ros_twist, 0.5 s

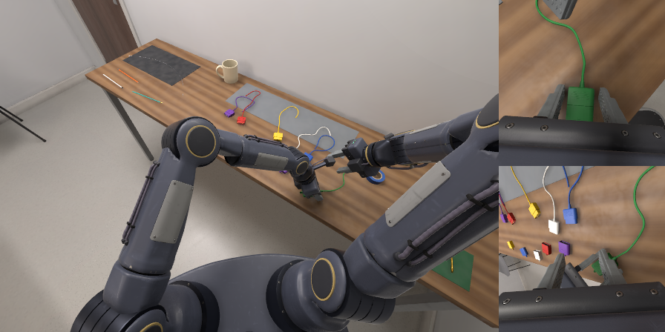R 409 -363 125, 45 36 -82, -61 -54 -57, 50. L 373 -315 16, -6 -53 -85, -100 9 1, 51. Camera 44 -14 710, 56 -9 -82, -16 -99 0

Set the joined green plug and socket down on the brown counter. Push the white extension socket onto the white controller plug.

right_twist: {linear: {x: 0.078, y: 0.051, z: -0.039}, angular: {x: -0.17, y: 0.29, z: -0.12}}
right_gripper: {position: 0.050}
left_twist: {linear: {x: 0.025, y: 0.029, z: 0.061}, angular: {x: 0.04, y: 0.01, z: 0.13}}
left_gripper: {position: 0.051}
